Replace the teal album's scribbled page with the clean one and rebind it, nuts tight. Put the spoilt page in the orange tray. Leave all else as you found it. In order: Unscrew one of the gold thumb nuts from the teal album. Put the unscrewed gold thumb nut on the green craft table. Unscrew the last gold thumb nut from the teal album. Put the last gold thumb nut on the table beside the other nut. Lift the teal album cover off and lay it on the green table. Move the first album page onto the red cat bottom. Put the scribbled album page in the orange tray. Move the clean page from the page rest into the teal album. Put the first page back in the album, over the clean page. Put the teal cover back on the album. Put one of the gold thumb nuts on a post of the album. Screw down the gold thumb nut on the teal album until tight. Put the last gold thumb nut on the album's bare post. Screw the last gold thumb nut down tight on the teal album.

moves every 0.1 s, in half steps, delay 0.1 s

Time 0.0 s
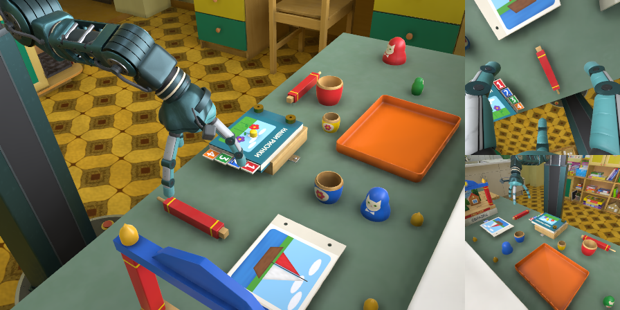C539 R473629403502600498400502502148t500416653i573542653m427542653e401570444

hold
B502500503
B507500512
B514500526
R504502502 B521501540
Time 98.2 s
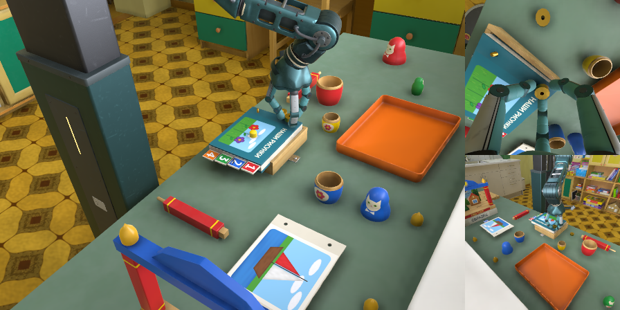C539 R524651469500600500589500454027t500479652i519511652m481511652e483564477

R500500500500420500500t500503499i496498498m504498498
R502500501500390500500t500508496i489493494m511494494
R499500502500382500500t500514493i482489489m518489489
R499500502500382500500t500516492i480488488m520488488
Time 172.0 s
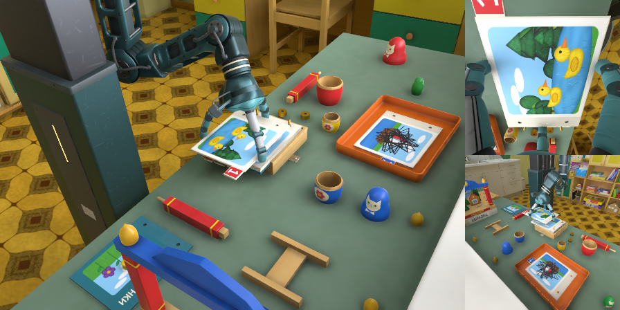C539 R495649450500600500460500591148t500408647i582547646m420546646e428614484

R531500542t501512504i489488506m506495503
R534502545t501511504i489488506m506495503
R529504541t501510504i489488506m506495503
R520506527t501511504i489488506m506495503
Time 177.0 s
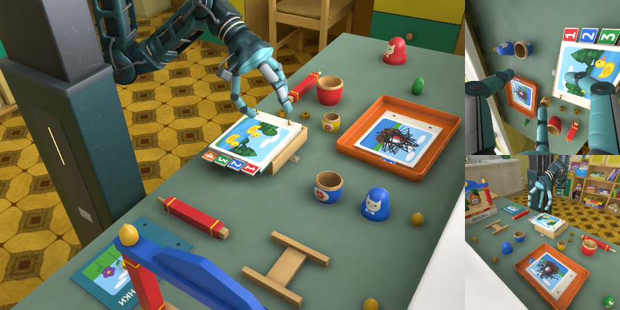C539 R511625444541589481461536585087t500440653i542524653m459524653e425614481

Rt500509500i489494500m511494500 B444500499
Rt500511500i489494500m511494500 B438500498
Rt500512500i495497500m505497500 B433500498
Rt500512500i495497500m504498500 B432500498
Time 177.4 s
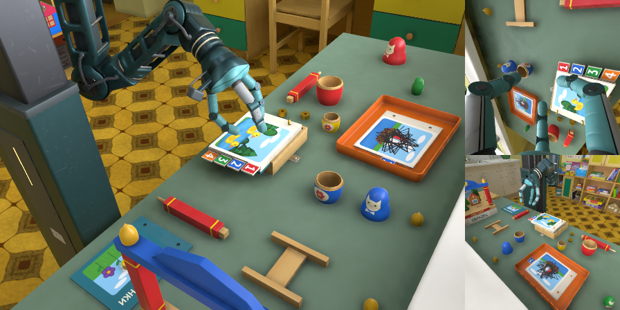C539 R497624425541589481461536585060t500452653i530517653m471517653e412614463

Rt500513500 B434500498
Rt500503499i498499499m503498499 B438500498
Rt500504499i493496498m507496498 B444500498
Rt500505500i499500500m501500500 B454500498
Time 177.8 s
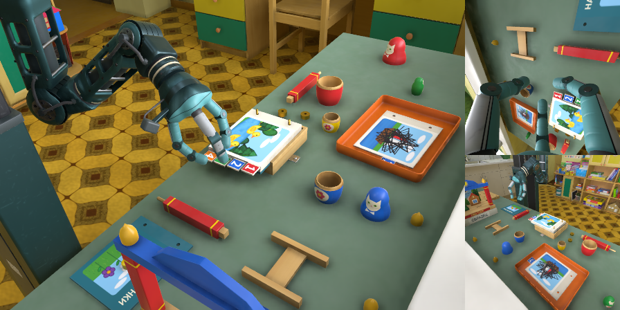C539 R478624400541589481462535585044t500466653i525514652m476514652e392614437

Rt500505499i497498499m503498499 B465500499
Rt500501500i503501501m497502501 B477500499
Rt500501500i501501500m499501500 B489500500
Rt500502501i502501501m497502501
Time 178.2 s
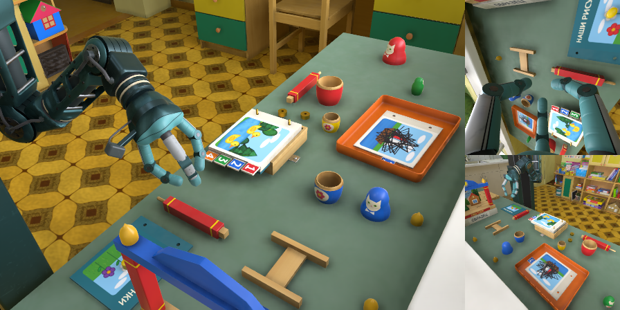C539 R471624390541589481462535585037t500470652i522513652m478513652e386614429

hold
Rt500501500
hold
hold
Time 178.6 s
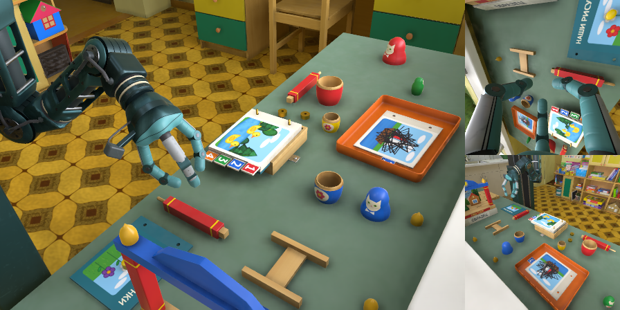C539 R471625390541589481462536585040t500472653i524514653m476514653e385614428

hold
hold
hold
R491506496502500505500
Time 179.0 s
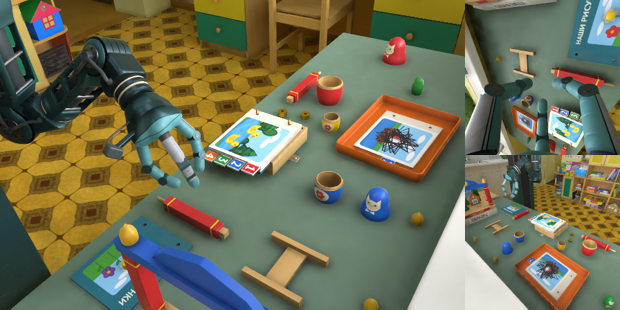C539 R471624390541589481462536585040t500472652i524514653m475514653e385614428

R478516490507500512500
R460530481511502523500
R444542473516502532500
R430556466519502538500
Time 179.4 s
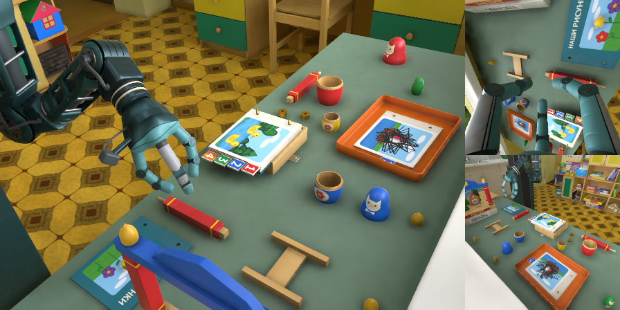C539 R465629387530594486459526587040t500472652i524514653m475514653e387614429

R421564462520502541500
R417570464517504535500
R417572469512506526500
R425570477506508514500
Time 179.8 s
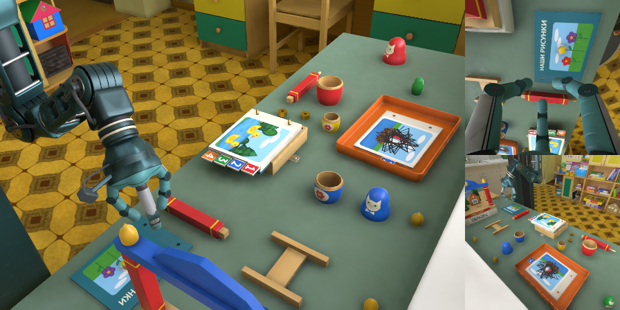C539 R448643380505600498457503590040t500472652i524514653m475514653e387614431

R435560482501508507500
R452544488499506502500
R470528492500504500500
R487514496
